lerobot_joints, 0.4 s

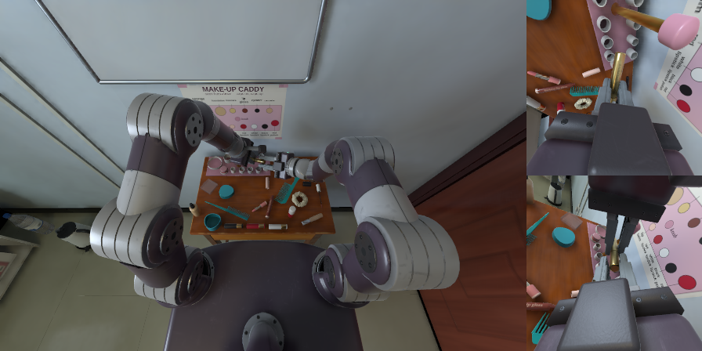R joints -2 3 78 76 -68 -58 -27, 470 2 940, 46 81 -37, 71 -8 70, 21. L joints -12 14 37 96 58 15 27, 491 48 927, 35 -30 -89, 86 -28 43, 16. Torso joints 688. Base. Head 0 57. Camera 12 0 1550, 54 0 -84, 0 -100 0
{"right_j1.pos": -2.0, "right_j2.pos": 2.7, "right_j3.pos": 78.4, "right_j4.pos": 76.3, "right_j5.pos": -68.4, "right_j6.pos": -57.9, "right_j7.pos": -26.6, "right_grip.pos": 23, "left_j1.pos": -12.1, "left_j2.pos": 14.4, "left_j3.pos": 37.1, "left_j4.pos": 96.1, "left_j5.pos": 58.0, "left_j6.pos": 14.7, "left_j7.pos": 27.2, "left_grip.pos": 17, "t1.pos": 687.7, "forward.pos": 0.0, "left.pos": 0.0, "turn_left.pos": 0.0, "pan.pos": 0.1, "tilt.pos": 57.2}

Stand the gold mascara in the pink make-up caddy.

{"right_j1.pos": -2.0, "right_j2.pos": 2.9, "right_j3.pos": 78.5, "right_j4.pos": 76.0, "right_j5.pos": -68.6, "right_j6.pos": -58.1, "right_j7.pos": -27.6, "right_grip.pos": 0, "left_j1.pos": -12.1, "left_j2.pos": 14.4, "left_j3.pos": 37.1, "left_j4.pos": 96.1, "left_j5.pos": 58.1, "left_j6.pos": 14.7, "left_j7.pos": 27.2, "left_grip.pos": 1, "t1.pos": 687.7, "forward.pos": 0.0, "left.pos": 0.0, "turn_left.pos": 0.0, "pan.pos": 0.2, "tilt.pos": 57.1}
